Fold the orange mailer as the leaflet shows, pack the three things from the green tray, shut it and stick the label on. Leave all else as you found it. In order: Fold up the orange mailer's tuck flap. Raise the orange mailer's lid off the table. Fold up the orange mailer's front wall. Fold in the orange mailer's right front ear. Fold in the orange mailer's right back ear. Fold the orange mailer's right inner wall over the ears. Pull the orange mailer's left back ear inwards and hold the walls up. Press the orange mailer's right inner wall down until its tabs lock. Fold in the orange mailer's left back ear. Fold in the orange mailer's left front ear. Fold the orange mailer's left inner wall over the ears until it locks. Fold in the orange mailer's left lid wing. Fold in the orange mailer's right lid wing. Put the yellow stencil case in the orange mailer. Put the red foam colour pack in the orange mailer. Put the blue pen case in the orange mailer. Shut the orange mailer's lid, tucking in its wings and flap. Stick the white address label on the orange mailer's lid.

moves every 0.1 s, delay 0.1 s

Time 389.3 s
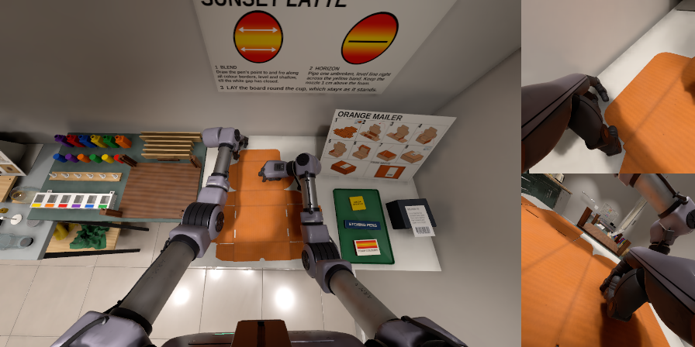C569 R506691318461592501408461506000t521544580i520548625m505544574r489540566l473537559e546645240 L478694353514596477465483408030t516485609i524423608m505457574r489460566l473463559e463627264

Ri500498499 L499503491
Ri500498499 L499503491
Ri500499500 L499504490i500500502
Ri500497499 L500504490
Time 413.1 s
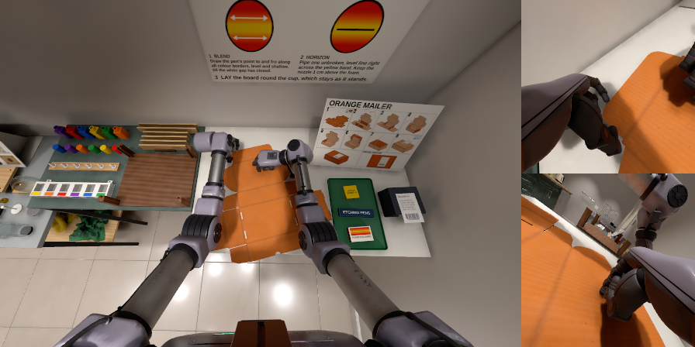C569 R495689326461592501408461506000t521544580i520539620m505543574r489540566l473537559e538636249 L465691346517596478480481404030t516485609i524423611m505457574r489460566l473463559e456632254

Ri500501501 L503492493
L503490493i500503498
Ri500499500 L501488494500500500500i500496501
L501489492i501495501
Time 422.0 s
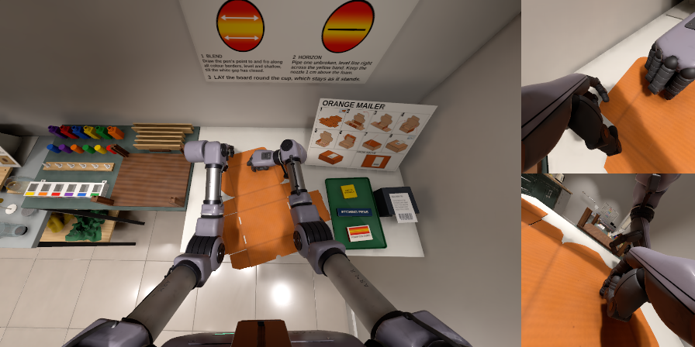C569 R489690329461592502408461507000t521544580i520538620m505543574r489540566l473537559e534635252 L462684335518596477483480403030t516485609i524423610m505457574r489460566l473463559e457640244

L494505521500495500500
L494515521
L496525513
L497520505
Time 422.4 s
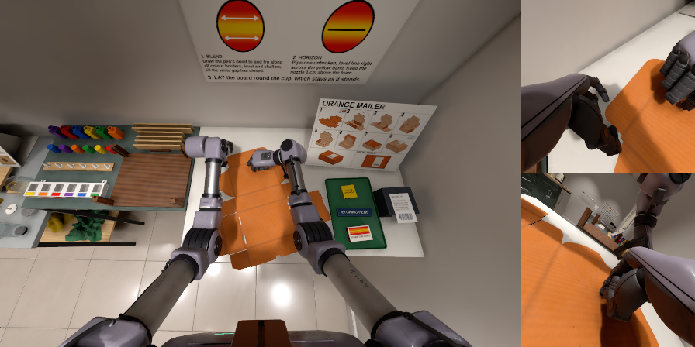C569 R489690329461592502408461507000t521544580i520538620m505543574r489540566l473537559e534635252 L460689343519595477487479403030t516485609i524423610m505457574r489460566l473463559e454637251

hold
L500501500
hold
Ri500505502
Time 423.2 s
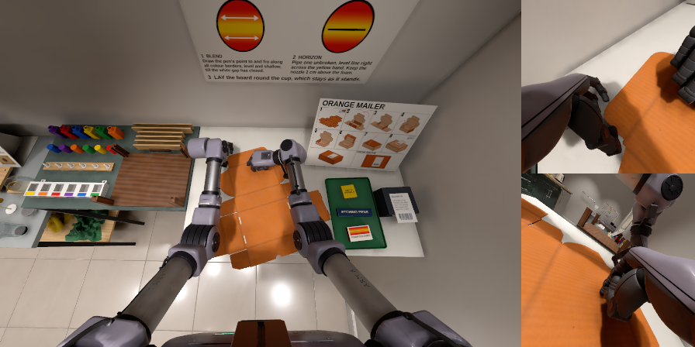C569 R489690329461592501408461507000t521544580i520538619m505544574r489540566l473537559e534635253 L460692344519596478487480403030t516485609i524423610m505457574r489460566l473463559e454637251

R495504508 L495500508 B491496500
R494504510 L494500510 B489494500
R493504511 L493500511 B488494500
R493504512i500505502 L493500512 B487493500
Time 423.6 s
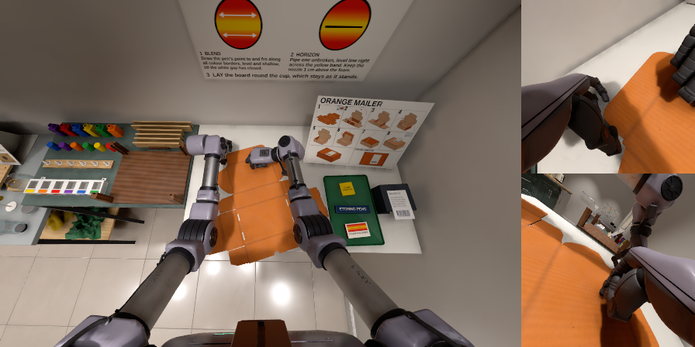C569 R490694331461592501408461506000t521544580i520538620m505543574r489540566l473537559e537635257 L460697346519596478488480403030t516485609i524423610m505457574r489460566l473463559e455638254

R493504511i500506502 L493501512 B488494500
R494504511i501506503 L494500512 B488494500
R494504510 L494499510 B489495500
R495503508 L494500508 B491495500
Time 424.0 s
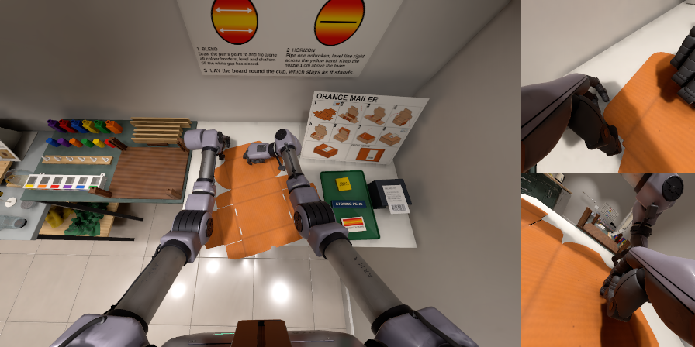C568 R487688339461592501408461507000t521544580i520539620m505543574r489540566l473537559e537620267 L458690353519596478487480403030t516485609i524423610m505457574r489460566l473463559e452627261

R496504505 L496501506 B493496500
R497504502 L498499504
L499500501 B498499500
hold
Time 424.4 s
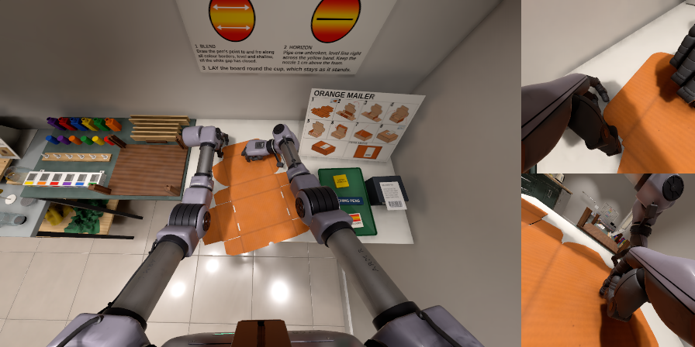C569 R486693343461592502408461507000t521544580i520539621m505543574r489540566l473537559e537619274 L456695357519596478487480403030t516485609i524423610m505457574r489460566l473463559e451630265

hold
hold
R499500499
L499498501
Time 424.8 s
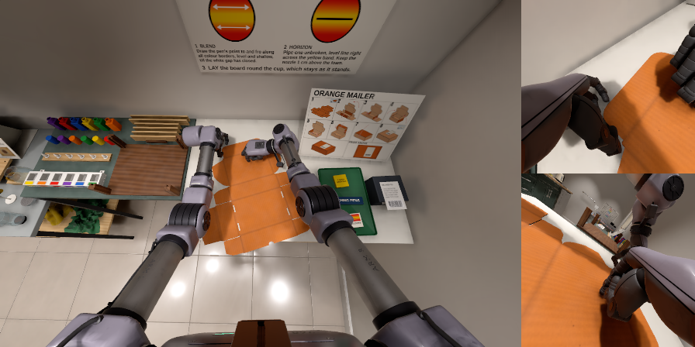C569 R486693343461592502408461507000t521544580i520539621m505543574r489540566l473537559e537619274 L456695357519596478487480403030t516485609i524423610m505457574r489460566l473463559e451630266

Ri500504502 L498496503501500500500
Ri500503502 L497494506502499500500
Ri500503501 L497495505502499500500
Ri500502501 L498497503
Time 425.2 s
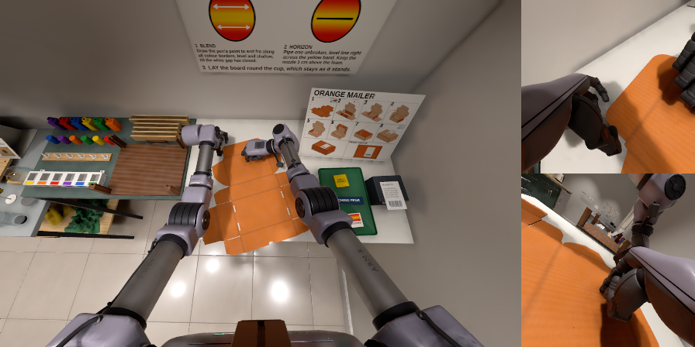C569 R485693343461592502408461507000t521544580i520546624m505543574r489540566l473537559e536620273 L456693359519596480488482402030t516485609i524423610m505457574r489460566l473463559e451630266

L500499501
hold
hold
R499495499 L501482492503500500500
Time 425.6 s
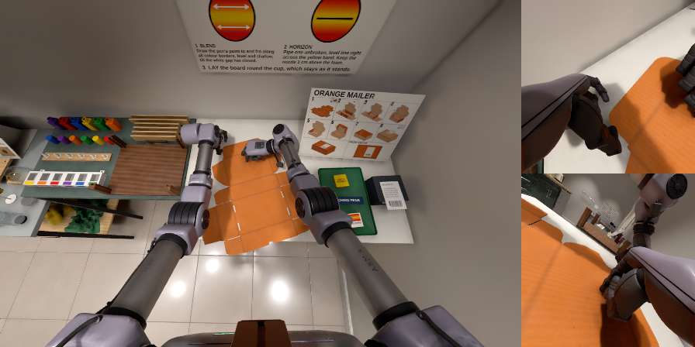C569 R485693343461592502408461507000t521544580i520547624m505544574r489540566l473537559e537620273 L455693360519596480488482402030t516485609i524423610m505457574r489460566l473463559e451629267

R499489498 L503465483506500500500
R499488495 L505466470510500500500
R499487496 L507474464513500499500
R500487496 L505486474509500499500
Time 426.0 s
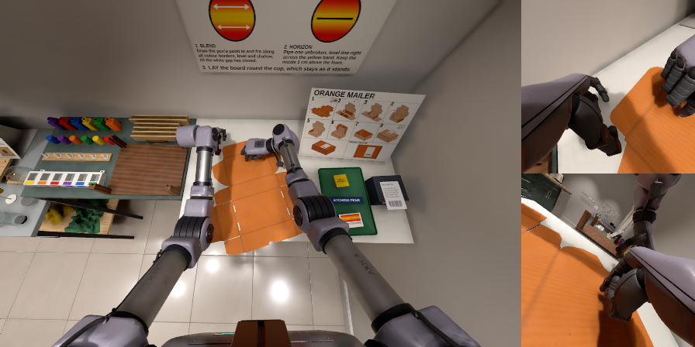C569 R485689342461592502408461507000t521544580i520547624m505543574r489540566l473537559e535626268 L456682353519598490488492401030t516485609i524423610m505457574r489460566l473463559e453639255

R500488496 L501495490
R500492499
hold
hold
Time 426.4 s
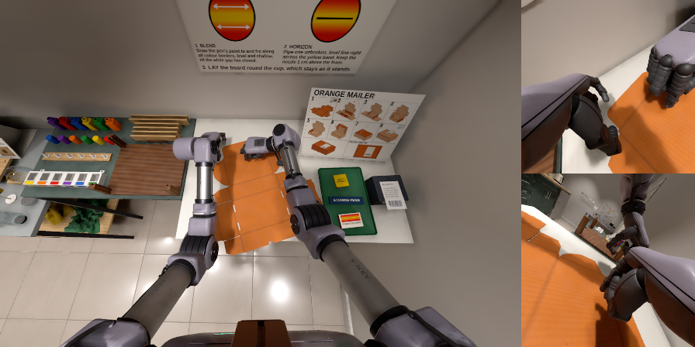C569 R485684341461592502408461507000t521544580i520547624m505543574r489540566l473537559e534629264 L457678347520598498488500401030t516485609i524423610m505457574r489460566l473463559e455644246

hold
L500500500 B501501500
B507507497
B517517492
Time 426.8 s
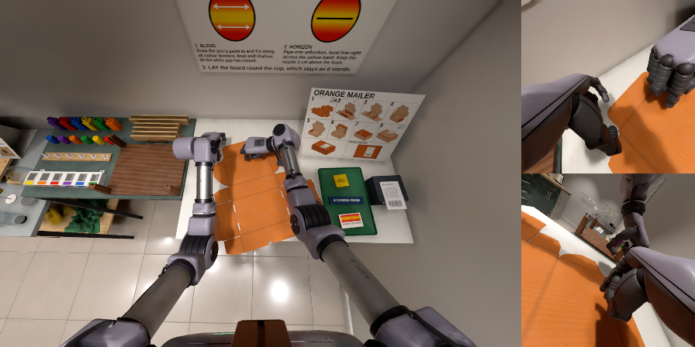C569 R485684340461592502408461507000t521544580i520547624m505543574r489540566l473537559e534629264 L457678347520598497488500401030t516485609i524423610m505457574r489460566l473463559e455644246

B528527488
B534534485
B535534485
B529529487
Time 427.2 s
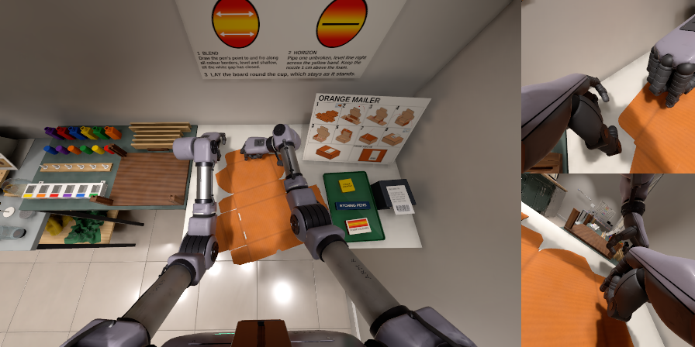C569 R481684343461592502408461507000t521544580i520547624m505543574r489540566l473537559e529629268 L454677350520598497488500401030t516485609i524423610m505457574r489460566l473463559e450644250

B520520492
hold
hold
hold
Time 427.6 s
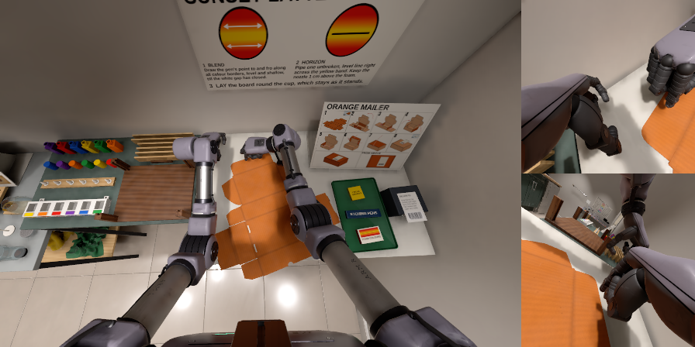C568 R485683339461592502408461506000t521544580i520547624m505544574r489540566l473537559e535628262 L457676345520598497489500401030t516485609i524423610m505457574r489460566l473463559e456643243

hold
hold
hold
hold
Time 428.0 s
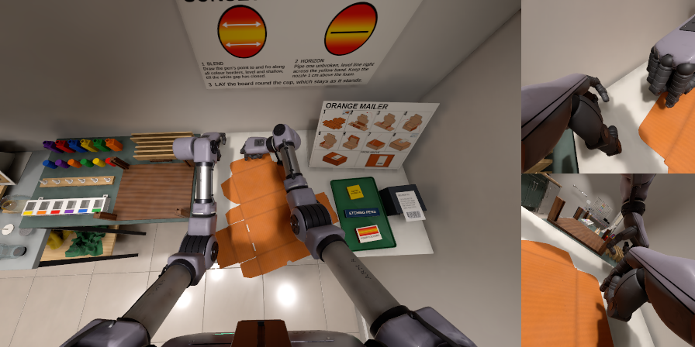C569 R483680341461592502408461506000t521544580i520547624m505543574r489540566l473537559e533626265 L456674347520598497489500401030t516485609i524423610m505457574r489460566l473463559e454640246

Li500499500
Lt516495504i501491503m500500508r500500502
Lt538471501i503471507m500486535r500500519l500501508
Lt548449488i505448496m500441550r498470549l499490530
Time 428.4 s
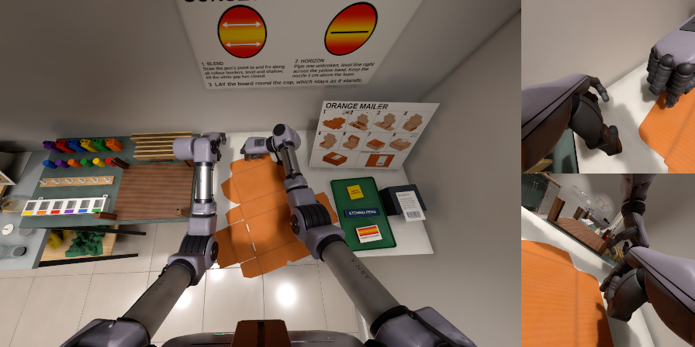C569 R484681341461592502408461506000t521544580i520547624m505543574r489540566l473537559e533626265 L456674347520598497489500401030t526482612i524416612m505457580r489460568l473463560e454640246

Lt533434471i505449485m500398521r494418543l491453543
Lt503439465i503469483m500412493r491401510l483419518
Li501488490m500454480r493431484l485431496
Lt490485491i500496496
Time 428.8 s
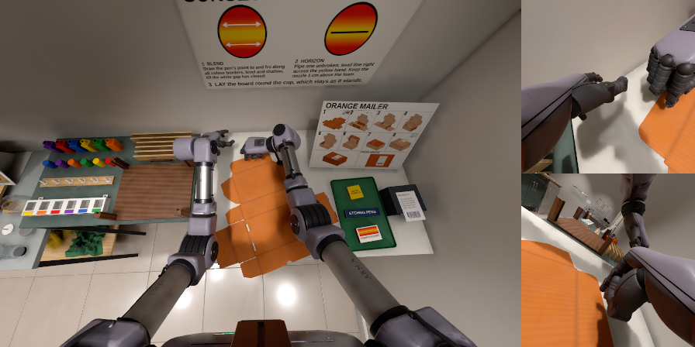C569 R484681341461592502408461506000t521544580i520547624m505543574r489540566l473537559e533626265 L456674347520598497489499401038t571415585i530362602m505363616r483385618l464416605e454640246

Lt496501503i499511510m500508506r500498498l498493494
Lt495515510i495541527m500549519r502524514l502509506
Lt486529512i492573527m500591498r507575511l510545514
Lt474540506i492579512m500587465r508593473l515574490
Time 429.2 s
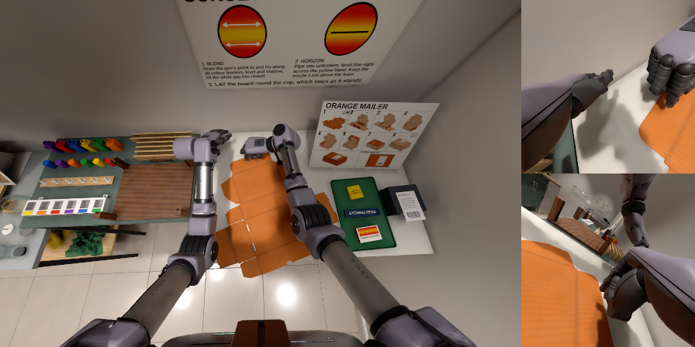C569 R484681341461592502408461506000t521544580i520547624m505543574r489540566l473537559e533626265 L456674347520598497489500401008t557409583i527385620m505386624r482377614l458389595e454640246

Lt467541496i495550500m500549450r505566449l513564463
Lt477527494m500514468r501524460
Lt489513495r500503486
Lt495502495m500500496r500500494l500501494
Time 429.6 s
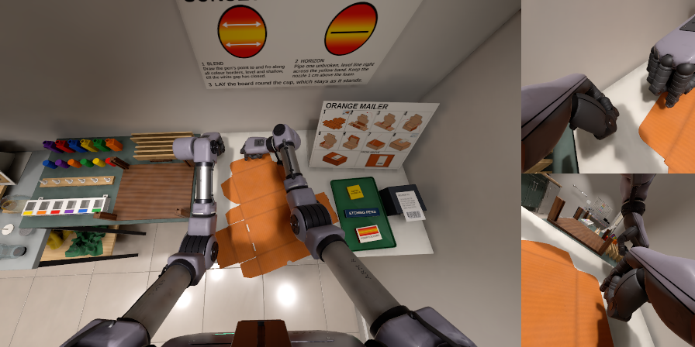C569 R484681341461592501408461506000t521544580i520547624m505543574r489540566l473537559e533626265 L456674347520598497489500401000t527452585i521448626m505456578r489460572l473462568e454640246

R502500497 L502501497501501499500t497502498i500504499m500500498l500500496
R511500484500497500500 L507504485506505497500
R521501470500495500500 L512508471510508496500l500499498
R525503463500495499500 L516511464511510495500
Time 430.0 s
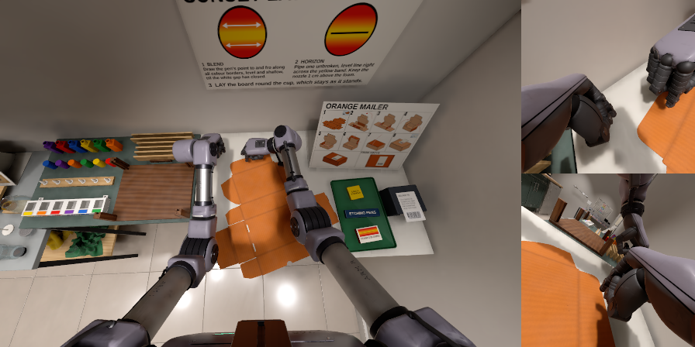C568 R485680338461592501408461505000t521544580i520547624m505543574r489540566l473537559e534629261 L457675345522598501486504401000t521455581i521452625m505456574r489460567l473463561e454642242

R526503463500494499500 L516511465512510494500
R525502466500494500500 L515510468512510494500
R523504467500494500500 L514513469512510494500
R520513470500495500500 L513521472510509494500
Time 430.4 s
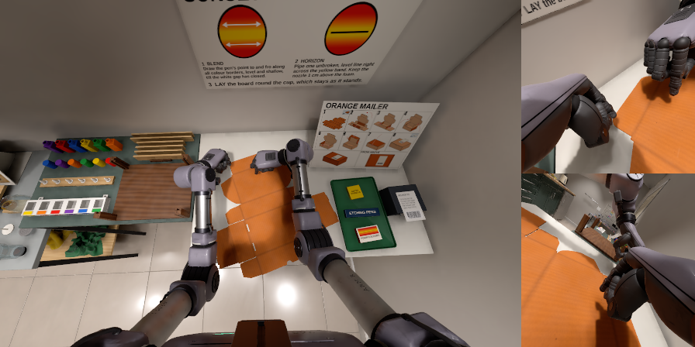C569 R496681323462593499408462497000t521544580i520547624m505543574r489540566l473537559e537639248 L464679331530594514472522407000t521456581i520453625m505457574r489460566l473462560e455648223

R516520477500496500500 L510527477508507495500
R509520488 L505523489505504497500
R503515497 L501516498
R499507502 L500508501
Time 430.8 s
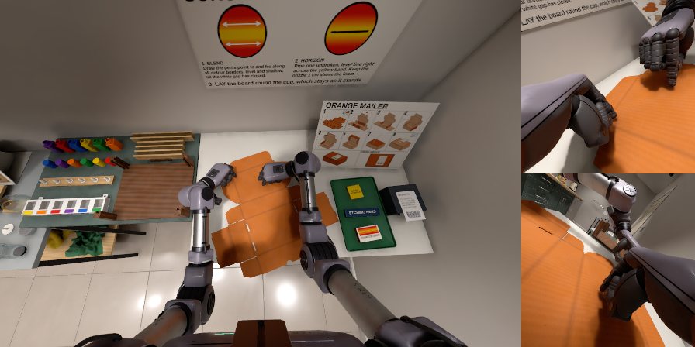C569 R503688312462593497408462492000t521544580i520547624m505543574r489540566l473537559e542643240 L469688321537590522465535413000t521456581i520453625m505457574r489460566l473462560e452650211

R500503502 L500503502499500500500
R500503505500501499500 L502503507498501501500
R501503509500502499500 L503503515498503501500
R500503511500503500500 L504503518498504501500
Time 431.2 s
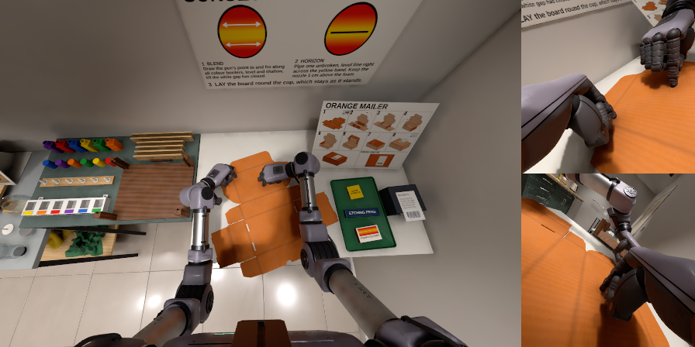C569 R503689313462593497408462492000t521544580i520548625m505543574r489540566l473537559e542643241 L469690323538590521464535414000t521456581i520455624m505457574r489460566l473462560e452650213

R501503509500504500500 L504503517498503501500i500496502
R501503507500504499500 L504503514498503502500i500495502
R501503506500504499500 L504503514498503502500
R501503506500503500500 L505503515498504501500i500495502
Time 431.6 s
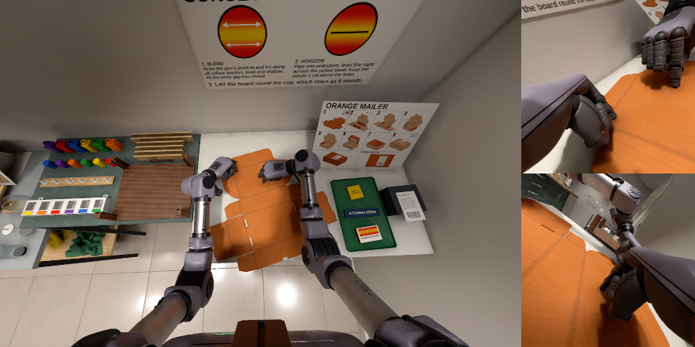C569 R503689318462593499407462497000t521544580i520548625m505543574r489540566l473537559e543642244 L470690330537591517459533415000t521456581i520456623m505457574r489460566l473462560e451649224

R501503506500503500500 L505504514498504501500i501493502
R501503506500504499500i500498499 L505503513498503502500
R501503505500504499500 L506503512498503502500i501493502
R501503505501504500500 L506503513499503501500
